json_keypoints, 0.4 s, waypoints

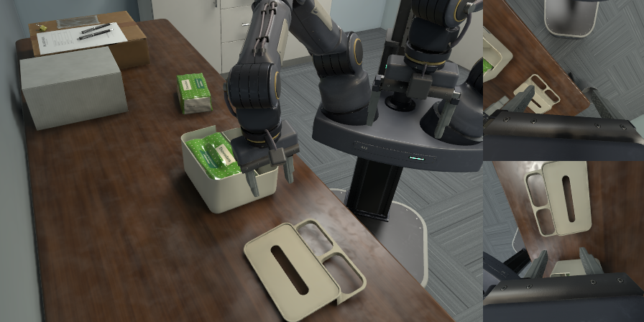R 562 -246 166, -15 15 -98, 60 -77 -21, 61. L 445 -30 277, 0 0 -100, 0 100 0, 110. Camera 1136 -117 685, -74 -25 -62, -32 95 1
{"right": {"points": [579.6, -263.4, 283.7, 537.6, -214.6, 174.6, 586.5, -277.0, 158.0]}, "left": {"points": [445.1, -30.4, 397.0, 444.9, 34.7, 277.0, 445.0, -95.3, 276.9]}}

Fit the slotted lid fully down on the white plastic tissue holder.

{"right": {"points": [642.9, -186.1, 206.3, 594.9, -138.8, 99.0, 650.0, -195.2, 80.2]}, "left": {"points": [444.9, -30.0, 397.3, 444.7, 35.0, 277.3, 444.9, -95.0, 277.3]}}
